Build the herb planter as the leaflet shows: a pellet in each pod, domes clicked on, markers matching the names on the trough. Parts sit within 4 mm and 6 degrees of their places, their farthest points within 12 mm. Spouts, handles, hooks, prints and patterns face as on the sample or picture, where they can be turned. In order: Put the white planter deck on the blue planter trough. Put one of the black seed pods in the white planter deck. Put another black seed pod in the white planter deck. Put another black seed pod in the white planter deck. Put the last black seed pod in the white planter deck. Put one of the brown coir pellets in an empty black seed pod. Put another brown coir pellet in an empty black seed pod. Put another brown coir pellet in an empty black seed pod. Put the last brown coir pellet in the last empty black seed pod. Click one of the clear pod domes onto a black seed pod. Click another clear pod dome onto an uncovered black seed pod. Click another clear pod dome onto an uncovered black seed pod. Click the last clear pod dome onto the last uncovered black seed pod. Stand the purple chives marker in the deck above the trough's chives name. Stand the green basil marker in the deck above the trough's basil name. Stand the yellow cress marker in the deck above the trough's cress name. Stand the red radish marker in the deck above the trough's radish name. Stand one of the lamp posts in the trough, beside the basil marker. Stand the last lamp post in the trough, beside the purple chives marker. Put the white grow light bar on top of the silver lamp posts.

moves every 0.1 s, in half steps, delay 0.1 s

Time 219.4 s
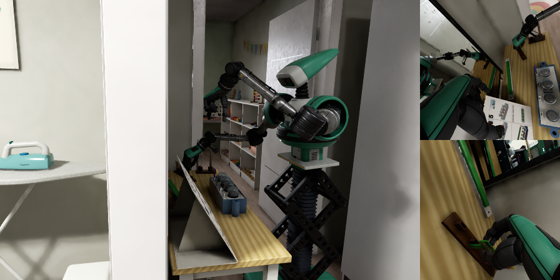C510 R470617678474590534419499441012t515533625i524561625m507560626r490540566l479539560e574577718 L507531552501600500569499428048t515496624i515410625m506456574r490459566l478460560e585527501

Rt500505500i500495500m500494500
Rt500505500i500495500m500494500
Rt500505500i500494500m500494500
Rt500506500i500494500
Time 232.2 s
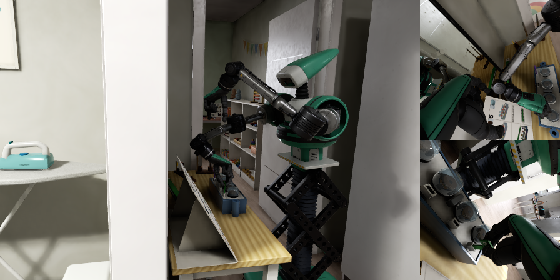C510 R518604563514590459596499529000t515539625i523555626m506553626r490543556l478542551e536546637 L507531551501600500569499428048t515496624i515410625m506456574r490459566l478460560e585527501

R500496500t500499500i500502500m500502500
R500490500t500498500i500503500m500503500
R502482500t500498500i500503500m500503500
R500464502502502498500t500492500i500508500m500509500r500500503l500499503e492480509
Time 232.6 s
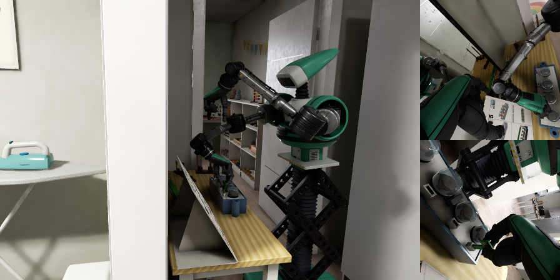C510 R518602563514590459596499529005t515536625i523558626m506556626r490543556l478542551e535545638 L507531551501600500569499428048t515496624i515410625m506456574r490459566l478460560e585527501

R496452507502506498500t500488500i500512500m500514500r500499503e485476521
R488460528503518496500t500489500i500511500r500498507l501498506e475486552
R480478549504530493500r500499504e473500580
R473490562504536491500r500499503l500500503e475506591
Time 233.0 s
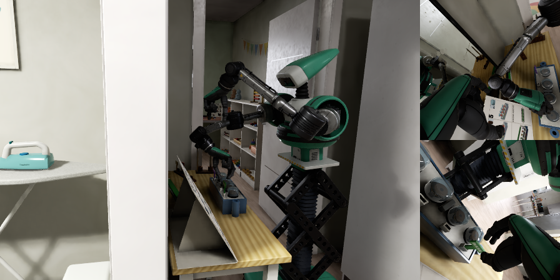C510 R517595566512591460598497521028t515526625i523569626m506569626r490541561l479540555e531542648 L507531551501600500569499428048t515496624i515410625m506456574r490459566l478460560e585527501

R470496563504538491500r500500502l500500502
R470498563504538491500r500500502l500500502
R471498561504536491500r500500502l501499502
R471500561504536491500r500500502
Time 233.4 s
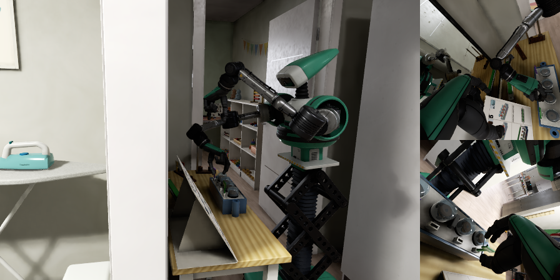C510 R510594580506591460599490494031t515524625i523570626m506570626r490541564l478540558e528544666 L507531552501600500569499428048t515496624i515410625m506456574r490459566l478460560e585527501

R471500561504538491500r500500502e502500576
R471502561506538491500
R471502561506536493500r500500501
R471502561504536493500
